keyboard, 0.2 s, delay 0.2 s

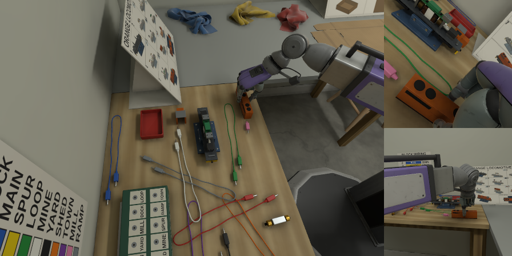R 193 595 525, 0 100 0, -99 0 -13, 5, tips 15 31 122, 15 70 123, 7 32 70, -9 28 65, -18 30 57. Base. Camera 625, 0 83 56, 100 0 0

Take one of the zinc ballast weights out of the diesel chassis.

> a1 r21 s1 z12 middle 0 2 6 ring 0 2 6 little -1 1 4
